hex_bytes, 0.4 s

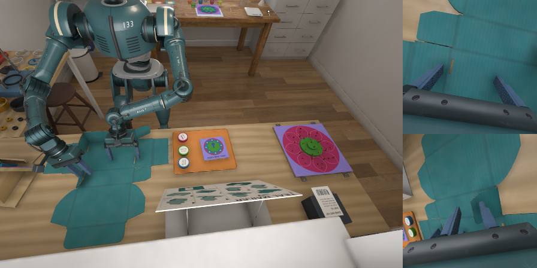R -431 707 305, 39 88 -25, -92 38 -11, 40. L -309 757 409, 3 93 -37, -100 0 -10, 110. Base. Camera 774, 5 80 59, 100 -6 0

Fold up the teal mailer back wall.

83196A7815656A677EA2E800800800800800800000800800800
